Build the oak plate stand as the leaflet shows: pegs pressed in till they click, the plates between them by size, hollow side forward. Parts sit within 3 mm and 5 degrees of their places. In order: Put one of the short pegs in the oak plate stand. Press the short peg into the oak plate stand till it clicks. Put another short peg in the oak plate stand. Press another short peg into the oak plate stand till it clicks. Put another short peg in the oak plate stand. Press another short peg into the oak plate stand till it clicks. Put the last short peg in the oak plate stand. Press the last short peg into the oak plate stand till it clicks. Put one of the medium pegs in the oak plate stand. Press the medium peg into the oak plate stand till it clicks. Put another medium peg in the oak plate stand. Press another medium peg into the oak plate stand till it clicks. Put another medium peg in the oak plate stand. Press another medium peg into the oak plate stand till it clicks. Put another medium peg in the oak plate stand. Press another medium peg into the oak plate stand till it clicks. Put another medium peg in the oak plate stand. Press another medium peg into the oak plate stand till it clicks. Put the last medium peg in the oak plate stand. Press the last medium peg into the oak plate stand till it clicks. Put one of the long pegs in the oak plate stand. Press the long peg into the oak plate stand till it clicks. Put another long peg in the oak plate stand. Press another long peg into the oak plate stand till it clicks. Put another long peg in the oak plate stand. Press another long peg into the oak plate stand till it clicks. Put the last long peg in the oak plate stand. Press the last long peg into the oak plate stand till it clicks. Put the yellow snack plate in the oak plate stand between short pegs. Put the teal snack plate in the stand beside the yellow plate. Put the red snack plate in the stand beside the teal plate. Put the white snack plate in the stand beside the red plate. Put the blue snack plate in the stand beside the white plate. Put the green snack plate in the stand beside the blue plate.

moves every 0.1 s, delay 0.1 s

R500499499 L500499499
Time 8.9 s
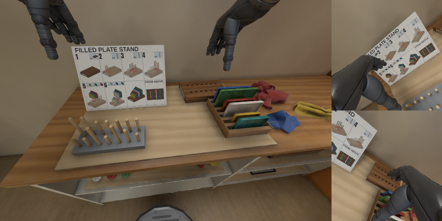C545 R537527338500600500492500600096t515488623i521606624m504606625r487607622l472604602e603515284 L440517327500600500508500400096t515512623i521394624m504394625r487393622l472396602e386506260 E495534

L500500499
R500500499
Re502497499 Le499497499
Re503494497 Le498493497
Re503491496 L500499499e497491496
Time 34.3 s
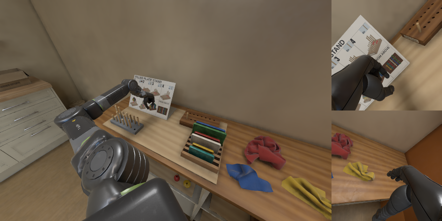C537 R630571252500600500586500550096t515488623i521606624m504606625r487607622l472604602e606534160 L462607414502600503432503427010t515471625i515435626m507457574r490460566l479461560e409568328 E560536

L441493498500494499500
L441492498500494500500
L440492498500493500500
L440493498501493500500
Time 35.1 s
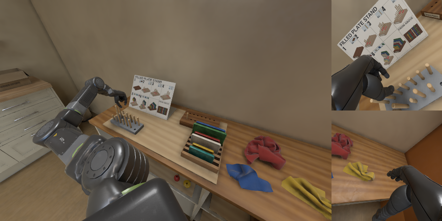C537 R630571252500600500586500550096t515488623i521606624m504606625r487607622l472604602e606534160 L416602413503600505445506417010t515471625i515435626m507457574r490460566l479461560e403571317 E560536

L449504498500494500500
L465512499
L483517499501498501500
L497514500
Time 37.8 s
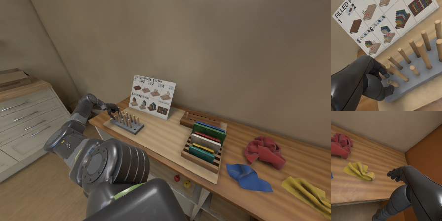C537 R630571252500600500586500550096t515488623i521606624m504606625r487607622l472604602e606534160 L402628413503600505450506414007t515469625i515437626m507457574r490460566l479461560e406581317 E560536

Lt500494500i501506500
Lt500494500i501506500
Lt501496498i501505498l500500499
Lt501491496i501510496m500500498r500500498l500499498
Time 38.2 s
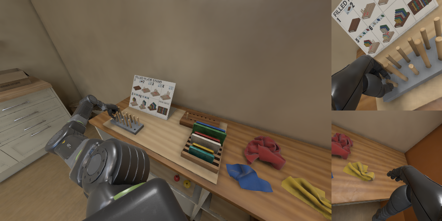C537 R630571252500600500586500550096t515488623i521606624m504606625r487607622l472604602e606534160 L402628413503600505450506413001t515465625i516441627m507457574r490460566l479461560e406581317 E560536

Lt501486494i502515494m500500497r500500497l501500497
L502494500i502514495m500500497l501499497
L502486500t502485495m500500497r500500497
L502474500m500500497r500500497l501500498
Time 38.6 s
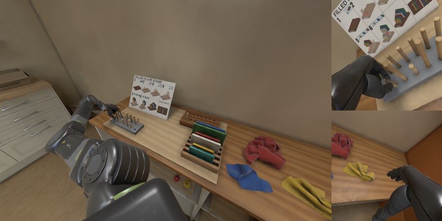C537 R630571252500600500586500550096t515488623i521606624m504606625r487607622l472604602e606534160 L402628413503600505450506413000t515464624i516443626m507457571r490460563l479460557e406580317 E560536

L501464499m500500497r500500497l500500498
L502453500
L502445500m500500497r500500497l500500498
L508441501
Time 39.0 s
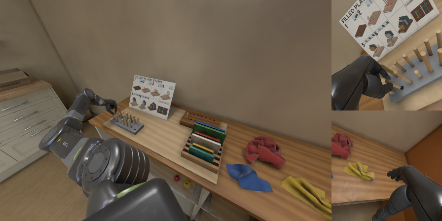C537 R630571252500600500586500550096t515488623i521606624m504606625r487607622l472604602e606534160 L402614413503600505450506413000t515464624i516443626m507457568r490460560l479460554e403573317 E560536

L517442501m500500497r500499497l500499498
L532453503
L547471505m500499498l500499499
L558489507r499499499l500499499
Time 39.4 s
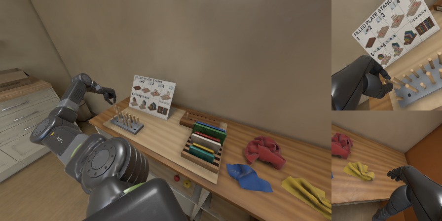C537 R630571252500600500586500550096t515488623i521606624m504606625r487607622l472604602e606534160 L409594414503600505450506413000t515464624i516443626m507456564r491459557l479459552e403566319 E560536

L562501507
L561506507
L562507506m500499499r500498499e507501512
L562507506e509501514
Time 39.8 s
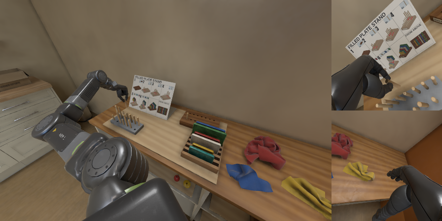C537 R630572252500600500586500550096t515488623i521606624m504606625r487607622l472604602e606534160 L432594417503600505450506413000t515464624i516443626m507455564r490458556l478458551e404566322 E560536

L562507506
L562507507
L561508507
L561507506
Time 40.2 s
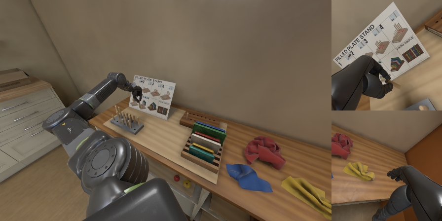C537 R630572252500600500586500550096t515488623i521606624m504606625r487607622l472604602e606534160 L455597419503600505450506413000t515464624i516443626m507454563r490457556l478458551e409564329 E560536

L562507506e522492528
L562507506
L562507506
L561506506
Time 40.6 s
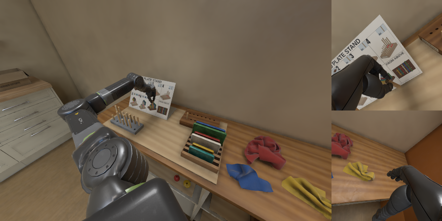C537 R630571252500600500586500550096t515488623i521606624m504606625r487607622l472604602e606534160 L478600422503600505450506413000t515464624i516443626m507454563r490457556l478458551e417559339 E560536

L561507506
L561507506
L561507506
L561507506
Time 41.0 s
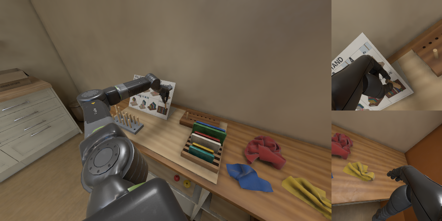C537 R630571252500600500586500550096t515488623i521606624m504606625r487607622l472604602e606534160 L501603425503600505450506413000t515464624i516443626m507454563r490457556l478458551e431555350 E560536

L561507507
L560507507e551489522
L562507506t503486496e554489519
L559509505e555491515
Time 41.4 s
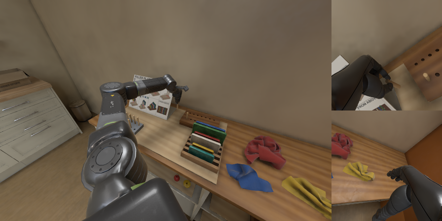C537 R630572252500600500586500550096t515488623i521606624m504606625r487607622l472604602e606534160 L525607427503600505450505413000t515464624i516443626m507454563r490457556l478458551e451551358 E560536

L556513505
L543518504
L526522501
L508519500
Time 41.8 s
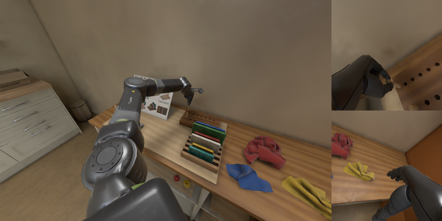C537 R630572252500600500586500550096t515488623i521606624m504606625r487607622l472604602e605534160 L544613429503600505450505414000t515464624i516443626m507454563r490457556l478458551e468551361 E560536

hold
hold
hold
hold
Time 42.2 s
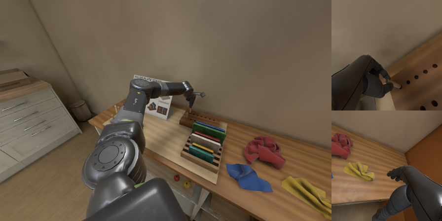C537 R630571252500600500586500550096t515488623i521606624m504606625r487607622l472604602e605534160 L545617430503600505450506413000t515464624i516443626m507454563r490457556l478458551e469552361 E560536

hold
hold
R499499499
L498498498
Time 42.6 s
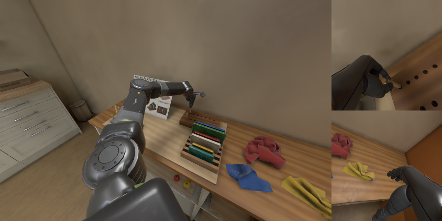C537 R630572252500600500586500550096t515488623i521606624m504606625r487607622l472604602e605534160 L545617430503600505450506414000t515464624i516443626m507454563r490457556l478458551e469552361 E560536

hold
hold
hold
L500499499500500501500
L501501498
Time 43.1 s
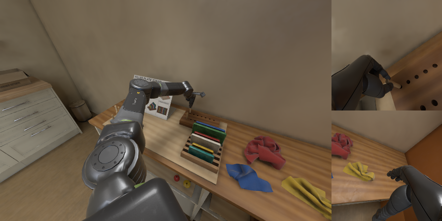C537 R630571252500600500586500550096t515488623i521606624m504606625r487607622l472604602e605534160 L545617430503600505450506413000t515464624i516443626m507454563r490457556l478458551e469552361 E560536

L501505498500500501500
L500508498
hold
hold
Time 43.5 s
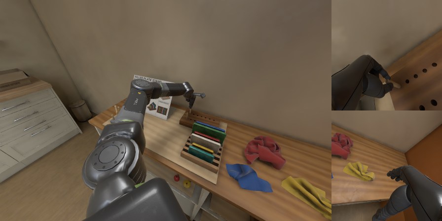C537 R630572252500600500586500550096t515488623i521606624m504606625r487607622l472604602e605534160 L545620430502600505450505413000t515464624i516443626m507454563r490457556l478458551e470553362 E560536

hold
L500501498
L500502499t501490497i502511496
Lt501497499i501504499
Lt500501500i500499500
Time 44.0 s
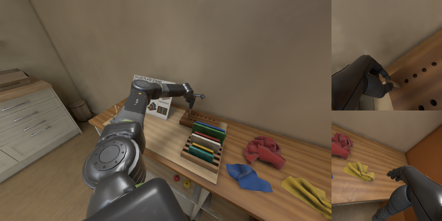C537 R630571252500600500586500550096t515488623i521606624m504606625r487607622l472604602e605534160 L546621430502600505450505413001t515464624i516443626m507454563r490457556l478458551e470553362 E560536

Lt500501500
Lt500501500i499498500
Lt500502500i499498500
Lt500506500i499494500m500500502r500501501l500501501
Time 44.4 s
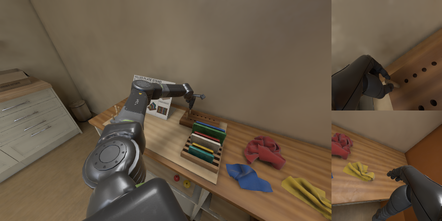C537 R630572252500600500586500550096t515488623i521606624m504606625r487607622l472604602e605534160 L545621430502600505450505413004t515466625i516441626m507454563r490457556l478458551e470553362 E560536

Lt500505500m500499504r500501502l500501504
Lt500503500i500497500m500501505r500502506l500501503
Lm499502507r500501504l501501505
L500496498r500501507l501501504
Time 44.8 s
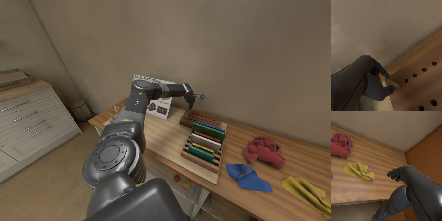C537 R630571252500600500586500550096t515488623i521606624m504606625r487607622l472604602e605534160 L545621430502600505450505413011t515471625i515435626m507455567r490459560l478460554e470553362 E560536

L500487498m500500502r500501505l501501504
L500478499m500500502r500501503
L500478500499500501500m500500502r500500502
L501484502497500501500r500500501l500500501
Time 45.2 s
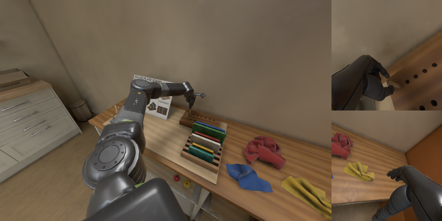C537 R630571252500600500586500550096t515488623i521606624m504606625r487607622l472604602e605534160 L546616430502600505450505413010t515471625i515436626m506456572r490460565l479461559e469552361 E560536

L504492506496500501500m500500502
L506497510496500501500
L505502509
L502504505
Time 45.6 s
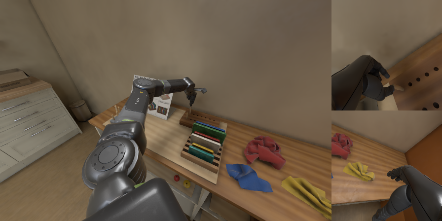C537 R630571252500600500586500550096t515488623i521606624m504606625r487607622l472604602e605534160 L547614432500600500450500413010t515471625i515436626m506456574r490460566l479461560e476552362 E560536

L499508500
L497511498
L497513497
L497515497
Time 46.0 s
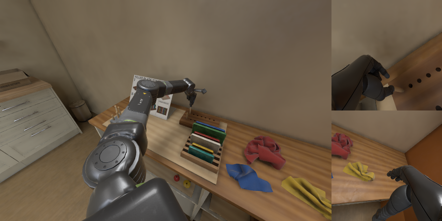C537 R630571252500600500586500550096t515488623i521606624m504606625r487607622l472604602e605534160 L547617433500600500450500413010t515471625i515436626m506456574r490460566l479461560e476554362 E560536

L497514498e501502500
L497512499
L497509500
hold
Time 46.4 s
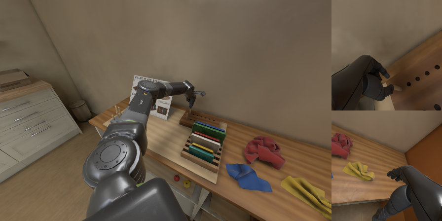C537 R630572252500600500586500550096t515488623i521606624m504606625r487607622l472604602e606534161 L547620433501600500450500413008t515469624i515436626m506456574r490460566l479461560e477554363 E560536

Lt500503501
L498509500
Lt499504501
L497504500
L497495500
L491480500t499505501
L483463499t499504501
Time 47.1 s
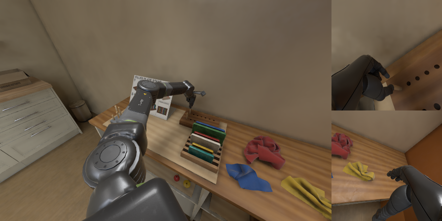C537 R630572252500600500586500550096t515488623i521606624m504606625r487607622l472604602e605534160 L546619433500600499450499413010t515471624i515436626m506456574r490460566l479461560e474553362 E560536

L470458496501498500500t500499500
L456467493501494500500
L446481492501491500500
L442491492500491500500
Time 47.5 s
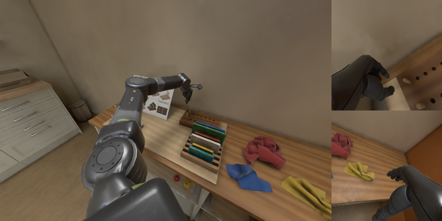C537 R630572252500600500586500550096t515488623i521606624m504606625r487607622l472604602e605534160 L533606432500600501454501411011t515472625i515436626m506456574r490460566l479461560e458550360 E560536

L441496493500492500500
L440497493500492500500
L439496493501492500500
L441496492501492500500
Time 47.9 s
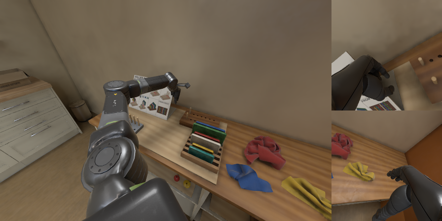C537 R630572252500600500586500550096t515488623i521606624m504606625r487607622l472604602e606534160 L511605429500600501465501406010t515471625i515436626m506456574r490460566l479461560e439553354 E560536

L440497492501492500500e458512476
L440497492500492500500e462515475
L441497493500493500500e466517475
L440497493500493500500
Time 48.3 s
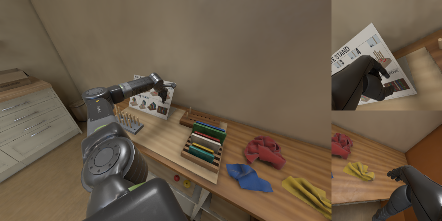C537 R630571252500600500586500550096t515488623i521606624m504606625r487607622l472604602e606534160 L488603427500600503475503403010t515471625i515436626m506456574r490460566l479461560e424557345 E560536

L440497493500492500500
L440497493500492501500
L441496493501492501500
L441497493501492500500e477511472
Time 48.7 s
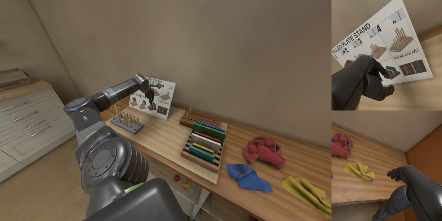C537 R630571252500600500586500550096t515488623i521606624m504606625r487607622l472604602e606534160 L465603425500600503485503401010t515471625i515436626m506456574r490460566l479461560e413562335 E560536

L441497493501492500500e480512473
L441497493500492500500e483510475
L441497493500492500500e485507477
L440497493501492500500e486506477
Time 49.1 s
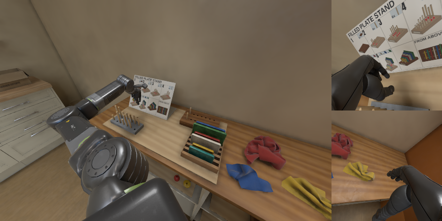C537 R630571252500600500586500550096t515488623i521606624m504606625r487607622l472604602e606534160 L442602422500600504495504400010t515471625i515436626m506456574r490460566l479461560e406566325 E560536

L440497493501492501500e488505479
L441496493501492501500e490504481
L442497494500492500500
L441497494501492500500
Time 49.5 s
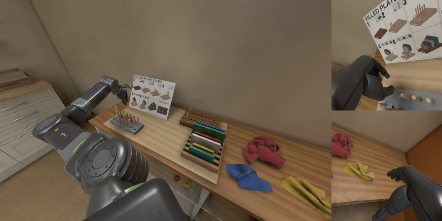C537 R630571252500600500586500550096t515488623i521606624m504606625r487607622l472604602e606534160 L419601420499600505506505400010t515471625i515436626m506456574r490460566l479461560e402567317 E560536

L443500494501493500500
L447505494501493501500
L459511495500494501500
L476518497
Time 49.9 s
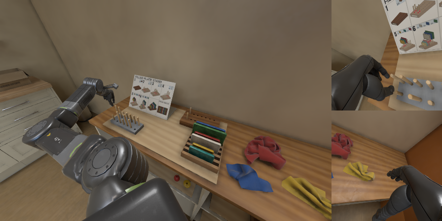C537 R630571252500600500586500550096t515488623i521606624m504606625r487607622l472604602e606534160 L397602418499600506515506401010t515471625i515436626m506456574r490460566l479461560e400568314 E560536

L492517499
hold
L502501500501500500500
L502499499
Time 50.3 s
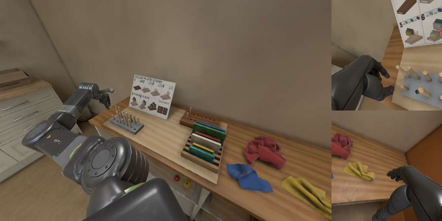C537 R630571252500600500586500550096t515488623i521606624m504606625r487607622l472604602e606534160 L393608418499600505517506402010t515471625i515436626m506456574r490460566l479461560e400569313 E560536

hold
L501500499
L502505500
L503513501
